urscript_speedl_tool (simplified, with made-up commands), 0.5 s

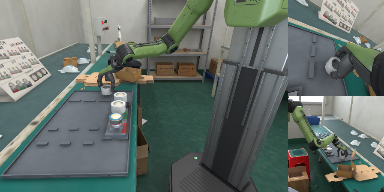R -191 342 819, -4 100 2, -88 -5 48, 49, tips 15 16 124, 24 79 125, 6 79 125, -10 40 63. Base. Camera 1150, 1 43 90, 100 -1 0

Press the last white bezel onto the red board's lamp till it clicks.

speedl(in_tool([0.120, -0.116, -0.113, -0.01, 0.01, -0.58]), a=5)
rq_move(165)
set_thumb([0.000, 0.003, -0.001])
set_index([-0.001, -0.007, -0.002])
set_middle([0.000, -0.005, 0.000])
set_ring([0.000, 0.001, -0.010])
set_base([0.000, 0.000, 0.000])
